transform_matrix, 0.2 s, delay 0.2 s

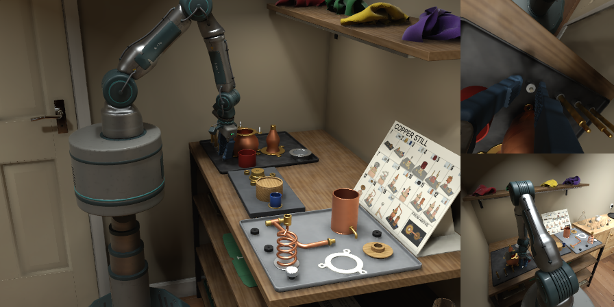R 430 62 38, -5 23 -97, -23 94 23, 28. Base. Camera -51 -1941 825, 23 90 -36, 97 -25 -2
matrix: -0.972 -0.231 -0.048 0.430 -0.236 0.944 0.229 0.062 -0.007 0.234 -0.972 0.038; gripper: 0.028
base: 0.000 0.000 0.000

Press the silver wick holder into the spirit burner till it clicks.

matrix: -0.972 -0.231 -0.050 0.430 -0.236 0.944 0.229 0.060 -0.006 0.235 -0.972 0.030
